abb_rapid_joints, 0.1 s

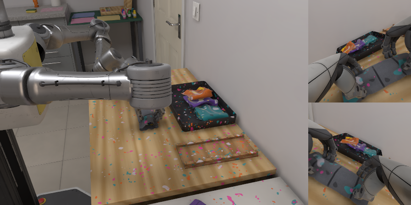R joints 85 44 -87 123 -136 74 -68, 507 -12 835, 1 21 -98, 100 1 2, 43, tips 14 21 134, 25 80 135, 6 80 135, -11 81 131. L joints 62 62 -87 143 21 -75 110, 505 119 835, 2 -21 -98, -100 0 -2, 48, tips 13 -19 134, 25 -83 135, 7 -83 136, -11 -83 131. Torso joints 631. Base. Camera 350 -932 1427, 17 85 -49, 98 -22 -4
T_ROB_R: MoveAbsJ [85.4,43.8,-86.9,123.5,-136.1,73.7,-68.2], vmax, fine, tool0;
T_ROB_R: g_MoveTo 42.8;
T_ROB_R: Set_thumb [13.7,21.0,134.1];
T_ROB_R: Set_index [24.8,80.2,135.1];
T_ROB_R: Set_middle [6.3,80.0,135.2];
T_ROB_R: Set_ring [-11.1,80.5,131.4];
T_ROB_L: MoveAbsJ [61.7,61.9,-87.3,142.6,21.0,-75.4,110.3], vmax, fine, tool0;
T_ROB_L: g_MoveTo 48.2;
T_ROB_L: Set_thumb [13.3,-18.5,134.1];
T_ROB_L: Set_index [24.8,-83.0,135.3];
T_ROB_L: Set_middle [6.5,-82.9,135.6];
T_ROB_L: Set_ring [-11.2,-83.3,131.1];
Set_torso [631.2];
Set_base [0.0,0.0,0.0];

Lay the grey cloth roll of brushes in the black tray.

T_ROB_R: MoveAbsJ [85.8,43.0,-87.2,123.3,-135.7,75.2,-68.0], vmax, fine, tool0;
T_ROB_R: g_MoveTo 46.2;
T_ROB_R: Set_thumb [13.7,20.0,134.1];
T_ROB_R: Set_index [24.8,81.2,135.1];
T_ROB_R: Set_middle [6.3,81.0,135.2];
T_ROB_R: Set_ring [-11.1,81.6,131.4];
T_ROB_L: MoveAbsJ [61.8,61.9,-87.5,142.6,21.1,-75.8,110.0], vmax, fine, tool0;
T_ROB_L: g_MoveTo 51.2;
T_ROB_L: Set_thumb [13.3,-17.5,134.1];
T_ROB_L: Set_index [24.8,-83.0,136.3];
T_ROB_L: Set_middle [6.5,-83.8,135.6];
T_ROB_L: Set_ring [-11.2,-84.3,131.1];
Set_base [-0.2,-0.1,0.0];
